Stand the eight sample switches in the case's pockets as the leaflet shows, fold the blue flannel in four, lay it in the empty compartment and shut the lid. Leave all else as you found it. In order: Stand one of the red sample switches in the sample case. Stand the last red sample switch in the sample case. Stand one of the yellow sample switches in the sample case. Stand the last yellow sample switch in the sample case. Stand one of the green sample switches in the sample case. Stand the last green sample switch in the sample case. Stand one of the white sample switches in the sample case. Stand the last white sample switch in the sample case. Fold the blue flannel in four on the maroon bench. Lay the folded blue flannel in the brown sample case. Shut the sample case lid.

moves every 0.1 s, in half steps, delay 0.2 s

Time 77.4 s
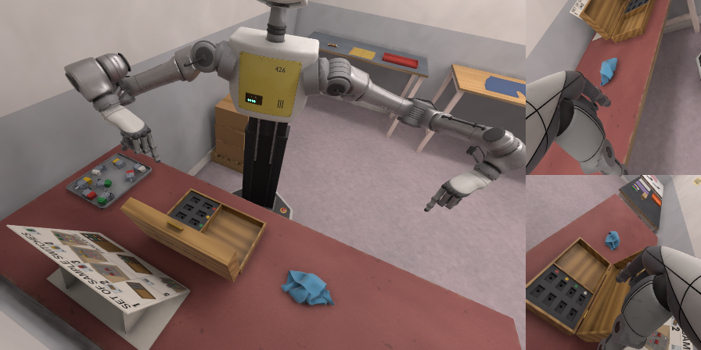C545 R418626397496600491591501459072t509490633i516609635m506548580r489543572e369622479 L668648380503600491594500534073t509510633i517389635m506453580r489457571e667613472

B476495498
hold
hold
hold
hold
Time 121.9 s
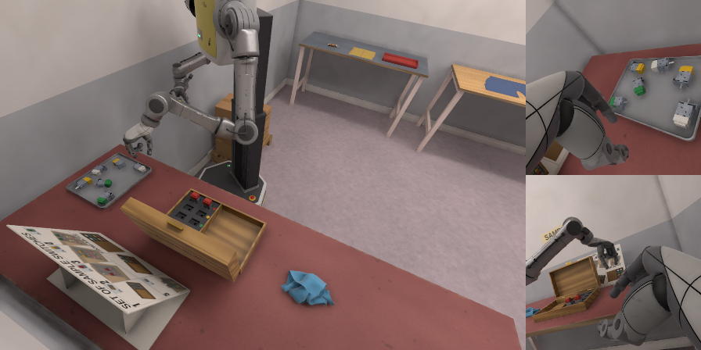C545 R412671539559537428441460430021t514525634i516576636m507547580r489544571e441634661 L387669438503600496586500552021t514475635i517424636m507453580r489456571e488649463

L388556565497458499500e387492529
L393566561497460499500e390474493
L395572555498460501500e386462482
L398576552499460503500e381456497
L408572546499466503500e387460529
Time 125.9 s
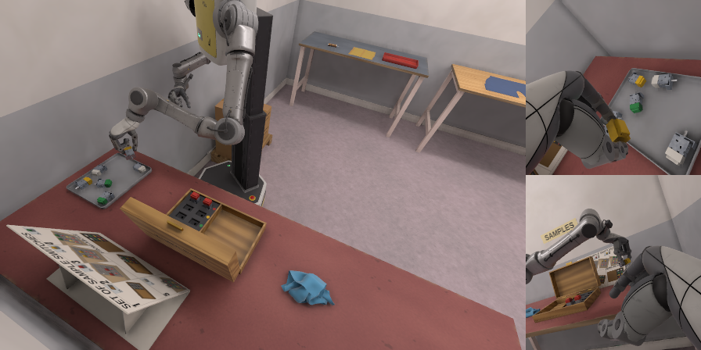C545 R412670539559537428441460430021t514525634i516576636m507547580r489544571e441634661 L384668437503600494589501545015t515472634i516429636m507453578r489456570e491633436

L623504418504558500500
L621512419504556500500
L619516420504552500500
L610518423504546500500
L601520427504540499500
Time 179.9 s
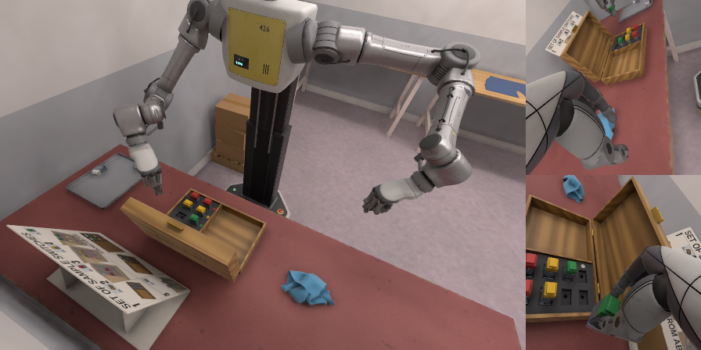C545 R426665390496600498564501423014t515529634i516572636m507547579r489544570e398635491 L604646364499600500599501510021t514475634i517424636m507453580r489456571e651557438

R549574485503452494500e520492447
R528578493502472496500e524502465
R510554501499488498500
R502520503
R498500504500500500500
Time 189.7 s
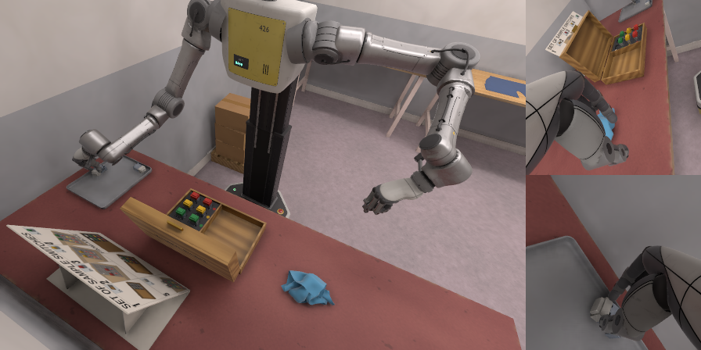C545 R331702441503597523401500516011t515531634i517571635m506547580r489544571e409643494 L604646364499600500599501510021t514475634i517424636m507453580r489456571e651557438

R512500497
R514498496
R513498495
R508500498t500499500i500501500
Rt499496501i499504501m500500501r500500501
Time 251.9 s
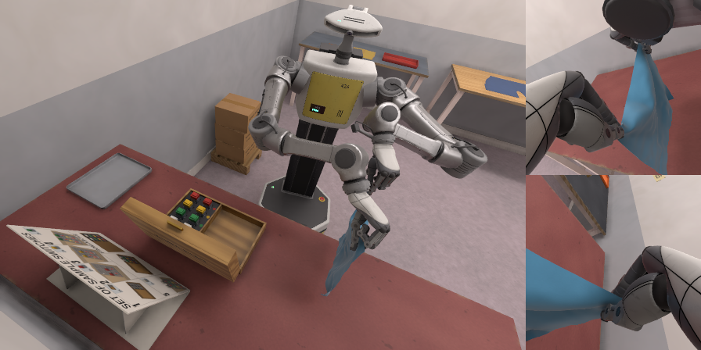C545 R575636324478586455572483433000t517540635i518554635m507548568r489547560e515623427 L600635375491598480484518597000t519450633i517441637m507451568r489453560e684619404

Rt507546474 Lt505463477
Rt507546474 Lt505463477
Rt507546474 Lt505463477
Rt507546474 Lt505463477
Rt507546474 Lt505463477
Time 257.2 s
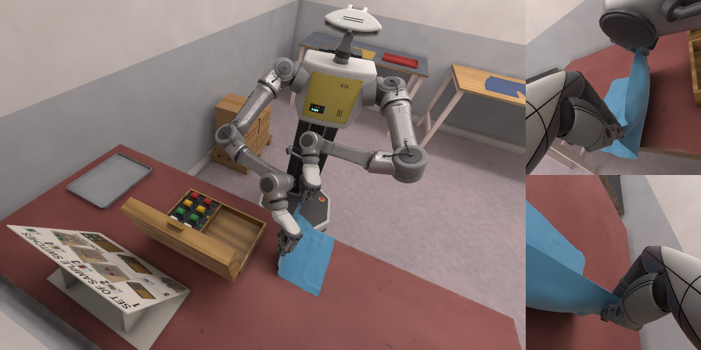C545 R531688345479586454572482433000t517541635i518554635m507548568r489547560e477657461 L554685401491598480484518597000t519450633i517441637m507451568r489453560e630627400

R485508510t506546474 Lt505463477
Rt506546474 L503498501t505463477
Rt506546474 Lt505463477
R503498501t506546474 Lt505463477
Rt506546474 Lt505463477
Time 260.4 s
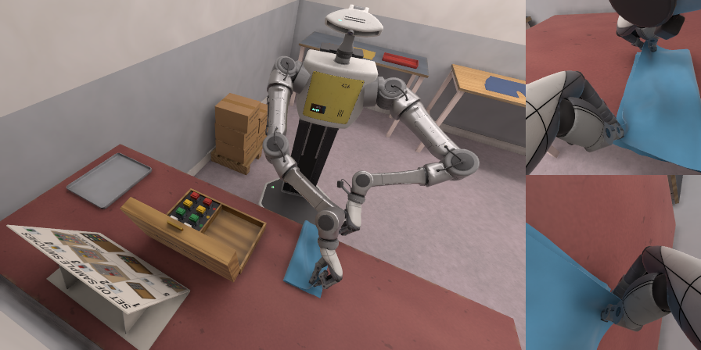C545 R563704326449580469572520433000t517541635i519554635m507548568r489547560e527647433 L592704378457590496482496598000t519450633i517441637m507451568r489453560e693632411

Rt506544475 Lt505463477
Rt506544474i509457471 Lt505463477
R499498503500500500500t506545474 Lt505463477
Rt506544474 Lt505463477
Rt506543475 Lt505463477
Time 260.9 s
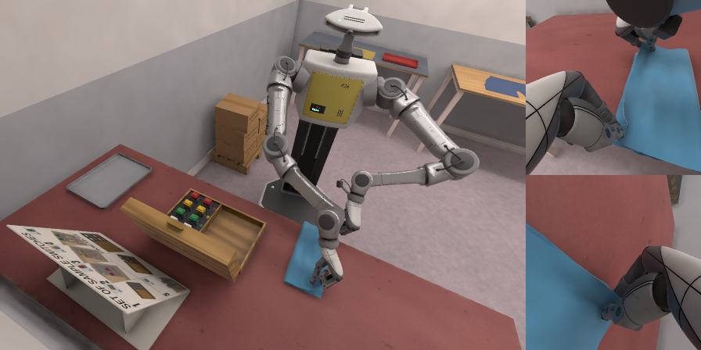C545 R564702325450580467572519434000t517544634i518556636m507548568r489547560e528647433 L592704378457590495481496598000t519450633i517441637m507451568r489453560e692631410

Rt506542475 Lt505463477
Rt506542475 Lt505463477
Rt506542476 Lt505463477
Rt506542476i510455471 Lt505463477
Rt506542475 Lt505463477
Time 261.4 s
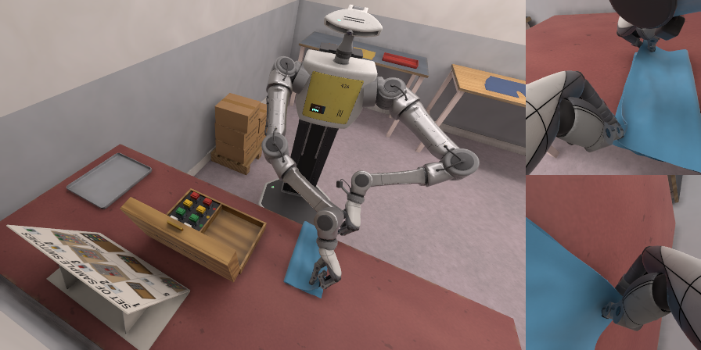C545 R563703325450581468572519434000t518544634i518557636m507548568r489547560e527647433 L592704377457590495481496598000t519450633i517441637m507451568r489453560e692631410

Rt506542475 Lt505463477i510546471
Rt505536480i509460476m500500501r500499501 Lt504469481i510543474m500500501r500501501
Rt501517492i503481491m500499506r500498505 Lt500489493i504522489m500501506r500502505
Rt499495499i500504498r500499507 Lt498511501i500496499r500503508
Rt498488500i497513499m500499509r500497508 Lt497517502i498489500m500502509r500501506
Rt498485501i493515499m500500507r500498506 Lt497519502i498488499m500501508r500501506
Rt499491501i496510500m500500505 Lt498511501i498492500
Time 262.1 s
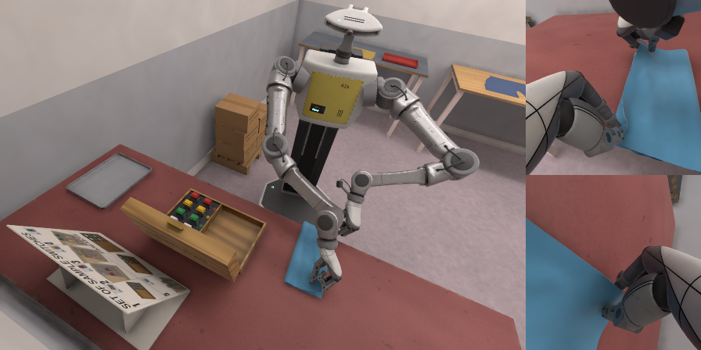C545 R563703325450581468572519434000t517540633i520561635m507547575r489545568e527647433 L592704378457590496481496598000t517459633i518437636m507453575r489456568e692631410

Ri498502501 Lt500503500i500498500
Rt500501500 Lt500499500
R499488503 L499488503t500498500i500501500
R501470502 L501470502
R503458501 L503458501
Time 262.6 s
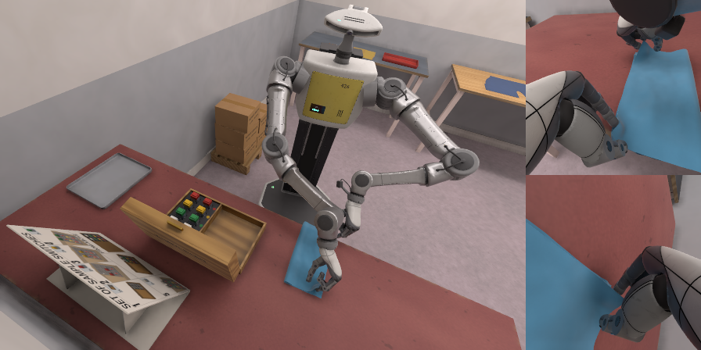C545 R563703325450581468572519434010t515532634i516570636m507547580r489543571e527647433 L592703377457590496481496598011t515469634i517431636m507453580r489456571e693631410

R503454503 L504454498
R495444509499500498500 L525444488e528450504
R482428520498502496500 L559430474497502499500e553432519
R476428548490510487500t499496500i500503499 L567428475489508500500t500504500i500496500e570438534
R482444583482520473500t499493500i500507499 L554444489478514500500t499507500i500493500e563462537
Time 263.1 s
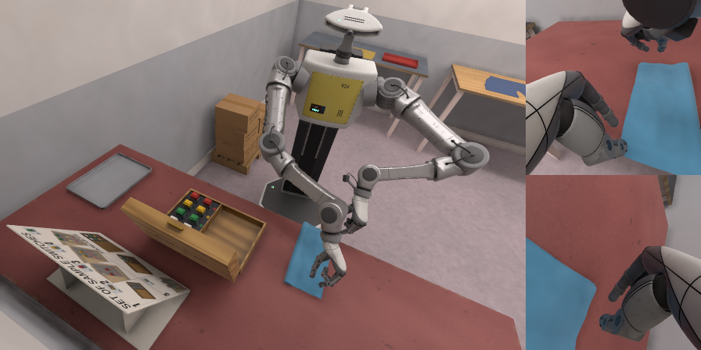C545 R563690326451581468572517433010t516532634i516570636m507547580r489543571e521643432 L598690374457590495482497598010t515468634i516431635m507453580r489456571e699620412

R490466603476528462500t498490500i500510500 L530466505470520501500t499510500i500490500
R495484606474530457500t499492500 L509484518468522502500t499508500i500492500
R500496601474532457500i500504500 L500498522468522502500
R502502601472532457500 L498502520468520502500
R506502599472532457500i500501500 L498502520467520503500
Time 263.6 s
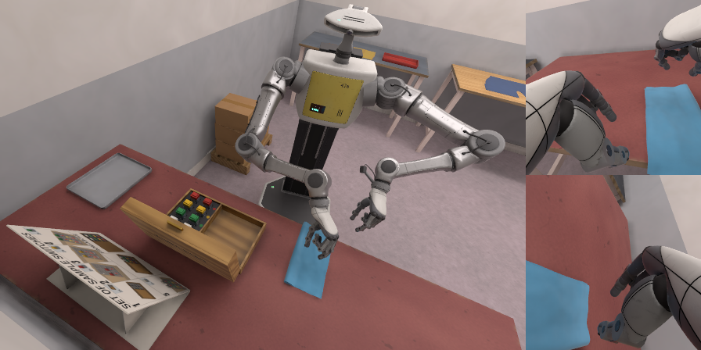C545 R561681350471587460555481419026t514521634i516580635m507547580r489543571e501663449 L606681375455587481498521598026t514479634i517420635m507453580r489456571e711618421

R505502602472532457500 L498500522467522503500e517528521
R505500602472532457500 L496500523468522502500
R505502602472532457500e540590620 L496500521468522502500
R505502602472532457500 L496502521468522502500
R505502602472530457500 L498502520468522502500
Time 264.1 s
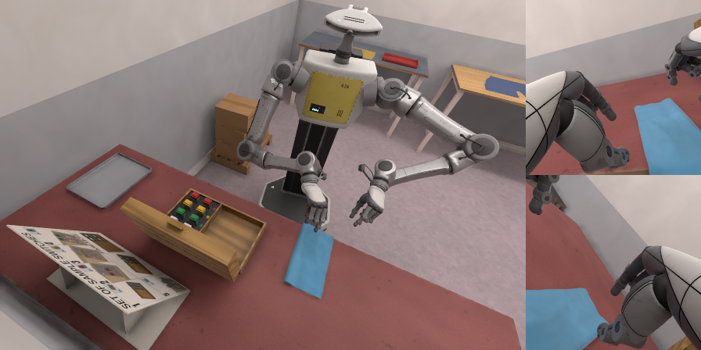C545 R563681375491582444517446418027t514520634i516581635m507547580r489543571e505690478 L605681379450579465515547587027t514479634i517419635m507453580r489456571e716624426

R509514602466530460500e560564642 L497512525465520504500
R517528601462528464500e550546644 L493524531458520508500e500550517
R528552586456522477500e535530628 L487550538455516512500e486574514
R541576563454514493500e515512589 L483576544452512515500e468598513
R548596539454506508500e491502532 L479594545454506519500e451616513
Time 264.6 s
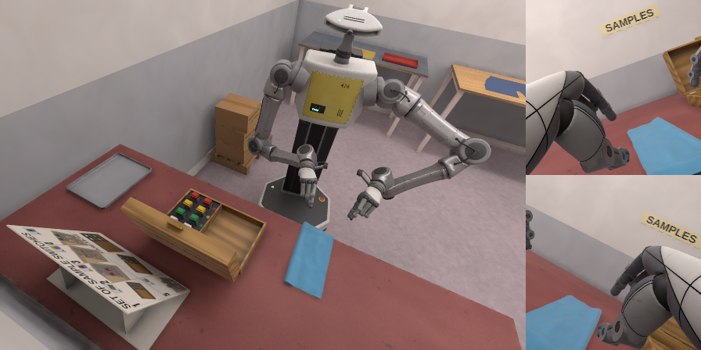C545 R566685399499563422477424439027t514520634i516581635m507547580r489543571e517704514 L604685385440562450526574562027t514479634i517419635m507453580r489456571e717636431

R550602521455500516500 L477600544454504521500e437622515
R537580511466496516500 L480576536468502517500
R518540508 L489536520486502508500
L497504508496500502500
hold
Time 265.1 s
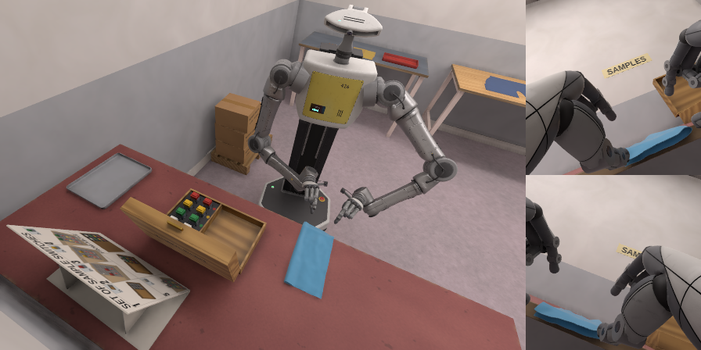C545 R575703404493535406484407467027t514520634i516581635m507547580r489543571e515704514 L599704393432535436516593534027t514479634i517419635m507453580r489456571e706659435

L499498503t500499500
R494510490498500501500t500498500i500502500 L490510491498500501500t500503500i500497500
R485528474493500503500 L478528477495500504500t500504500i500496500
R478536461491498504500i500502500 L469536467493500505500
R475532460493498505500t500499500 L468534463493500503500
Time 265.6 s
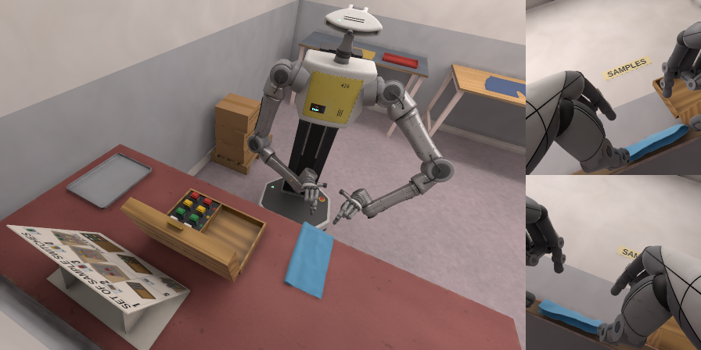C545 R574706402493533406485406469029t513519634i516582635m507547580r489543571e515703511 L597706391432533435515594532030t513481634i517417635m507453580r489456571e703662434

R478520461496500502500 L472520464
R479508465498500501500t500501500 L478508466t500498500
R483498468500500500500t501504500i500496500 L481496469t501495500i500504500
R484492472504500498500t501507500i500493500 L484492472504500498500t502492500i500507500
R490486480507500497500t502510500i500490500 L490486480507500497500t502490500i500510500
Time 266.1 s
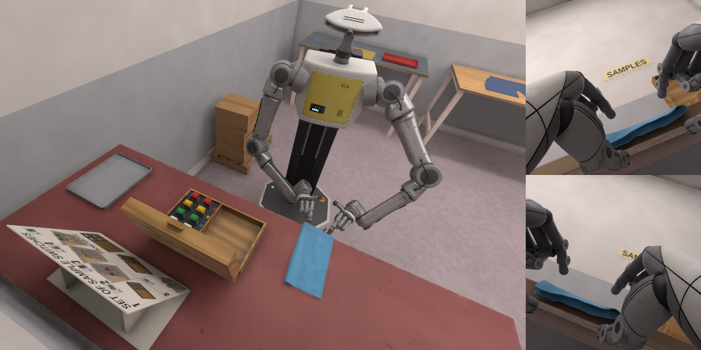C545 R569711391493529404487405472028t514520634i516582635m507547580r489543571e513701502 L591711381431529434513595528030t513481634i517416635m507453580r489456571e693667431

R496480495511500495500t502510500i500490500 L497476493510498494500t502490500i500510500
R499482503518500491500t500504499i500495499 L498470501518500491500t500501500i500502500
R499490503527500487500t501517495i502481494m500500498r500501498 L497468499525500488500t501489497i501513497m500500498r500500499e529456486
R498498501523500488500t500500501i500498500m500500501r500500501 L497476499523500488500t500499500i499502500m500499500r500501500
Rt500498502i500502502m500500501r500500501 L498488501t500498501i499503501r500500501
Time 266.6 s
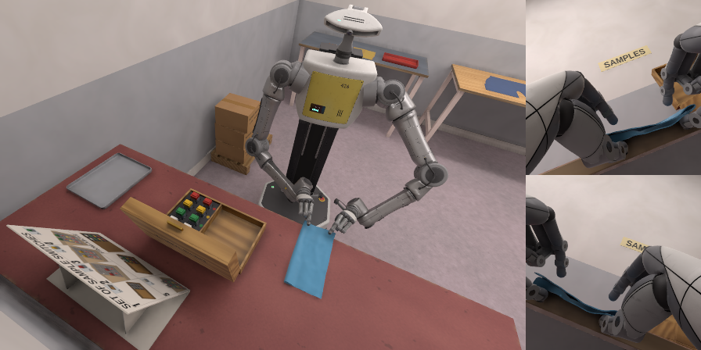C545 R568708388496543410481411459006t516534633i517566634m507547579r489544570e513702505 L590706378433542439519589541013t515471634i517429635m507453580r489456571e698660428

Rt499503499i500499500m499500500r500500501 Lt500502501i500499501m500500501r500500501
Rt502523492i503479492m500500497r500500497 Lt501483495i503518494m500500498r500499498
Rt500499501i499502501m500500501r500499500 Lt500498500i500501500m499500500r500500499
Rt498491503i498510503m500500501r500500501
Rt498489503i498511503 Li499491502m500500501r500500501
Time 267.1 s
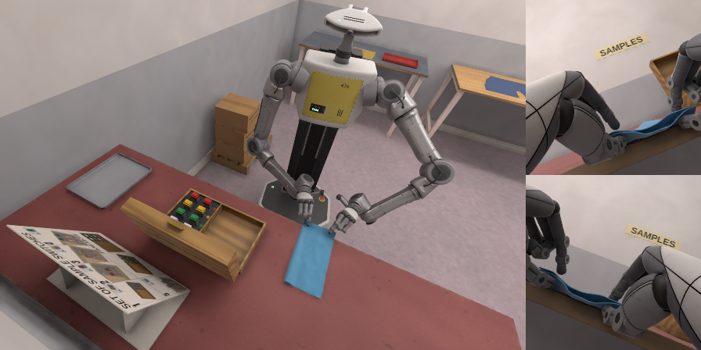C545 R568709388497547412479413455000t517542632i518560633m507547579r489543570e514702507 L590705378434547441521586546000t517460632i518441633m507453579r489456570e699658428

Rt499496501i499504501
Rt500499500
Ri500499500
R499496503t500501500i500498500 Lt500499500
R498486501t500501500 Lt500497499
R496478502t500502500i500498500 Lt501491498i501506499m500500499r500500499
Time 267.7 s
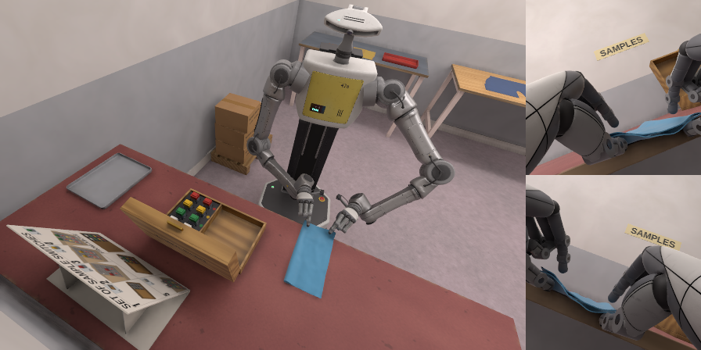C545 R568708388497547412479413455008t516533634i516568636m507547580r489544571e514702507 L590705378434547441521587546008t516467634i517432635m507453580r489456571e699658428

R498480501t501505500i501495500 Lt500497500i499501500m500501500r500501500
Rt501505500i501494500 Lt500498501i499502501
Rt501505500i501494500 Lt500499501i500501501m500500501r500500501
Rt501505500i501494500 Lt500497500i500504500
Rt501505500i501494500 Lt501496500i501505500
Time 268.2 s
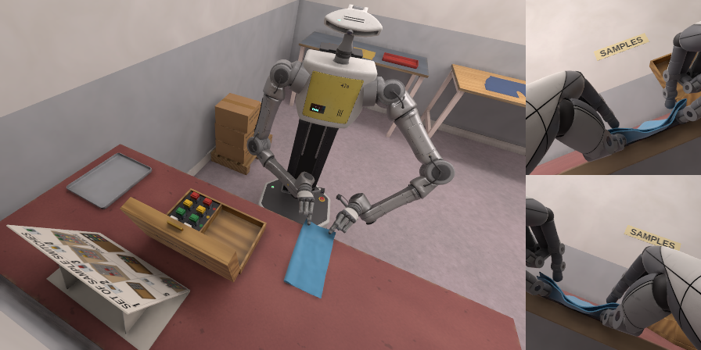C545 R568705388497547412479413455000t517539635i517561636m507547580r489544571e515703507 L590705378434547441521587546001t517461634i517435636m507453580r489457571e699658428

Rt501505500i501494499 Lt501496500i501505500
Rt501505500i501493498 Lt501496500i501505500
Rt501507499 Lt501496500i501505500
Rt501509497i501492497 Lt501495500i501506499
Rt503525489i504475489m500500498r500500498 Lt501494500i501507498
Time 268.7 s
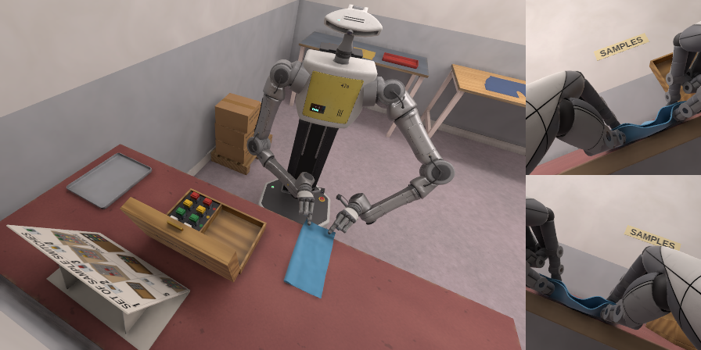C545 R568705388497547412479413455000t517542636i518558636m507547580r489544571e515703507 L590705378434547441521587546000t517457635i518440636m507453581r489457572e699658428

Rt505540479i507460478m500500496r500500497 Lt501493499i500508498
Rt507546474i510455472r500500497 Lt502481493i502519493m500500498r500500498
Rt507546474m500500497r500500497 Lt505465483i507535483m500500496r500500497
R496494502t507546473m500500497r500500497 L498494501t507452472i510546471r500500497
R494466496506500498500t507546473m500500497r500500497 L496466495503500497500t507452472m500500497r500500497
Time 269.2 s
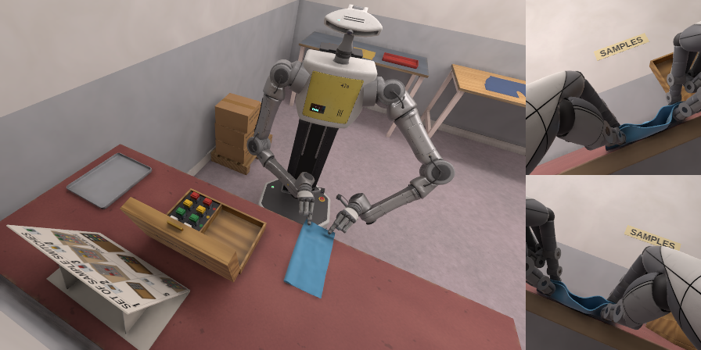C545 R568705388497547412479413455000t517542635i518556636m507547576r489544568e515703507 L590705378434547441521587546000t517457636i517442636m507453578r489457570e699658428

R491432489509502496500t507546473m500500497r500501497 L491432489509500494500t507452472m500500497r500500497
R491410484510502494500t507546473m500500497r500501497 L490412485510502494500t507453472m500500497r500500497
R489406483510500494500t507546473m500500497r500501497e504494466 L487406484510502494500t507453472m500500497r500500497e520442479
R484408481512500493500t507546473i510456471m500500497r500501497e469480435 L486408482512500493500t507453472m500500497r500499497e512440476
R479408476514500492500t507545473m500501498e470474426 L480408478515500494500t507453472m500500497r500499497e507438474
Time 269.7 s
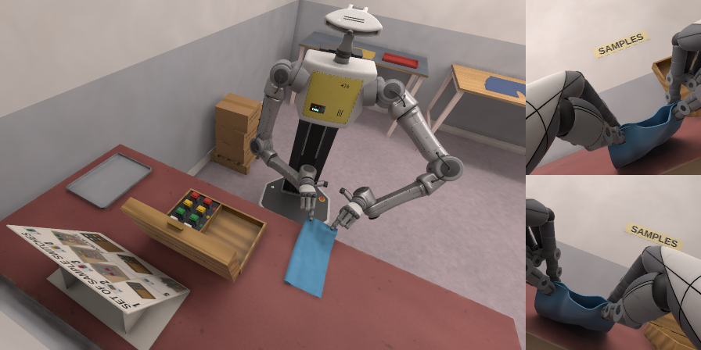C545 R566690385498554416475418448000t517543635i518557636m507547571r489545563e518703505 L588690375436554445525582551000t517456636i518443636m507453573r489457565e704648425

R472398468518502491500t506545473m500501498r500501499e472466410 L471400471518500491500t507453472m500500497r500499497e496428465
R465388462521502489500t506544474m500501499r500501499e474456394 L465388462521500489500t507453472m500500497r500499498e485410457
R458384455525502488500t506544474e483448388 L456384455525500488500t507453472m500499498e473394449
R454384452528502489500t506543475e497442387 L453386452527500487500t507453472m500499498r500498499e459382447
R445386460528500489500t506542475e494436395 L444388458526498485500t507453472m500499499e447372448
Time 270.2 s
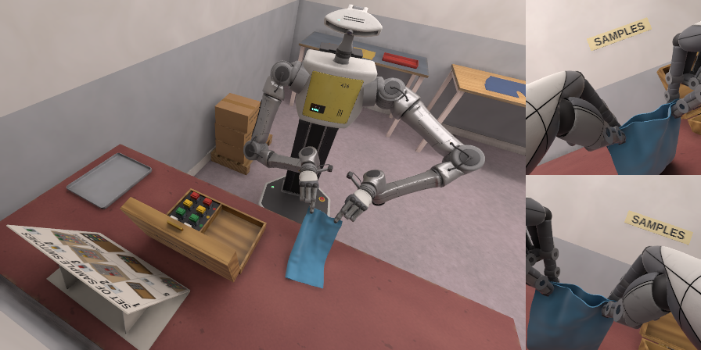C545 R559664376503567426468431435000t518546634i518559637m507548568r489546560e510693481 L581664366441568456531569565000t517456635i518442636m507452569r489455561e702627415

R433390469525500488500t506542475e485430405 L434390466524498486500t507453472e434370454
R420402483523502488500t506542475e472432425 L419400481521498487500t507453472e418380458
R408418496520502490500t506542475e459440447 L408416496517498489500t507453472e408398464
R399438513515500494500t506542475 L399438513513500490500t507453472e401424469
R396454525509500496500t506542475 L396456525510500494500t507453472e394444474
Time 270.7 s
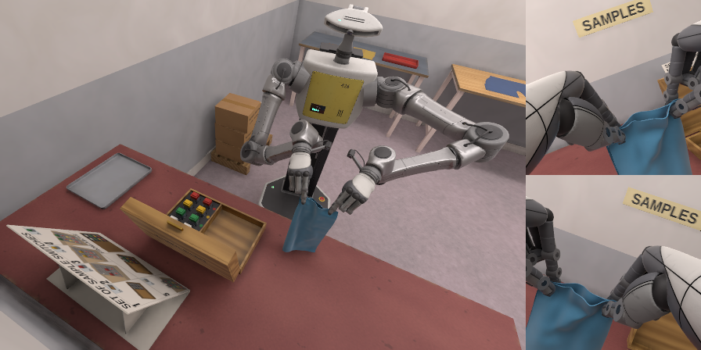C545 R541639368511581443463450422000t518546634i518559637m507548568r489546560e505677460 L563639358449581472537550578000t517456635i518442636m507451568r489453560e685596404

R394470537506502498500t506542475 L394470537505498496500t507453472e391464477
R394480543t506542475 L394480543501498497500t507453472e391480482
R396486547502502499500t506542475 L396486547502498499500t507453472e389490487
R396488547502500499500t506542475 L396488547t507453472e391492492
R396488547502500499500t506542475 L396488547502500499500t507453472e392492499
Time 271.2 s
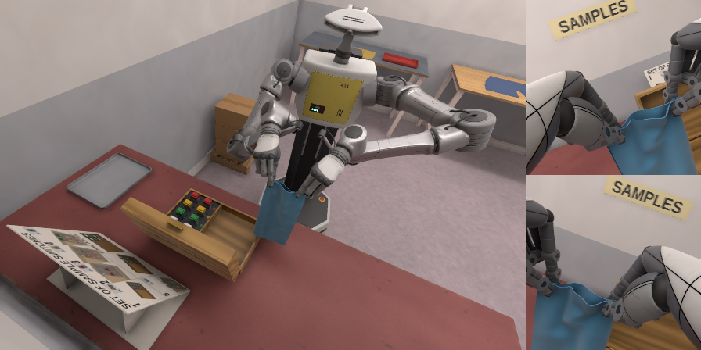C545 R514632376513584447461455419000t518546634i518559637m507548568r489546560e489673466 L536632366451584477539544581000t517456635i518442636m507451568r489453560e658587398

R398490548504500498500t506542475 L398490548t507453472e392494505
R398488548t506542475 L398486548t507453472e392494511
R403486544t506542475 L404486545500500500500t507453472e395496517
R437490530t506542475 L437490532t507453472
R477496513t506541475 L479494513t507453472
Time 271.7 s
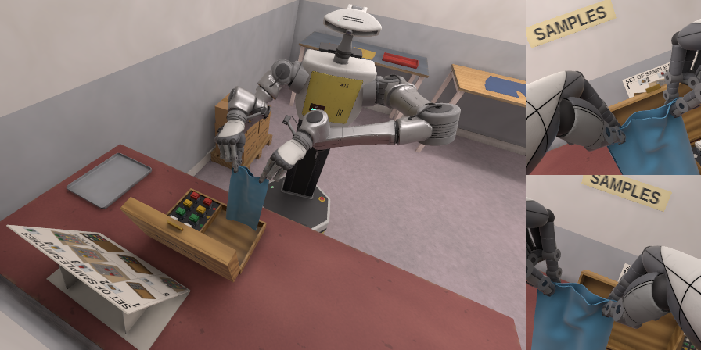C545 R487630388514585449461457418000t518547634i518560637m507548568r489546560e474671480 L508630378452585478539542582000t517456635i518442636m507451568r489453560e630584399

Rt505540475 L504498500t507453472
Rt505540476 Lt507453472
Rt505540476 Lt507453472
R499498503t505540476 L500498504500500500500t507453472
Rt505540476 Lt507453472
